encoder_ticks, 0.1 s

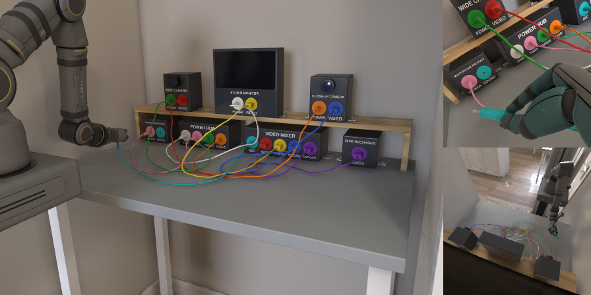R joints -1 47 13 130 5 -65 71, 511 136 83, 61 70 -37, 72 -68 -12, 0, tips 13 32 104, 13 48 106, 5 37 56. Torso joints 582. Base. Camera -312 -693 363, 84 46 -28, 48 -88 -3
2034,2584,2199,3528,2106,1303,2860,0,13,32,104,13,48,106,5,37,56,582,0,0,2048

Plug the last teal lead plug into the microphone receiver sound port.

2008,2598,2244,3425,2286,1379,2853,0,14,40,102,14,41,104,5,37,55,581,0,0,2048
